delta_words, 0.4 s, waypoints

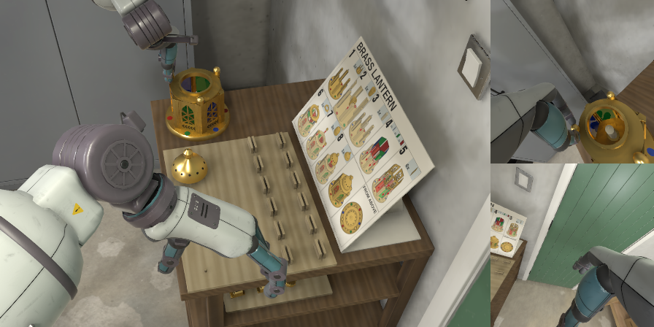R -22 681 404, 0 100 -1, 99 0 -13, 119, tips 21 -14 152, 30 130 154, 6 130 155. L -174 967 1153, -1 100 0, -1 0 -100, 5, tips 21 -39 153, 24 -72 155, 8 -56 81. Base. Camera 1109, 1 75 66, 100 -2 0

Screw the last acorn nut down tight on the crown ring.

R away 1 tipaway 0t500500500m500500500 L right 1 down 1 near 1 cw 8 tipright 1 close 5t502485496i502513496m500500498 B500500500
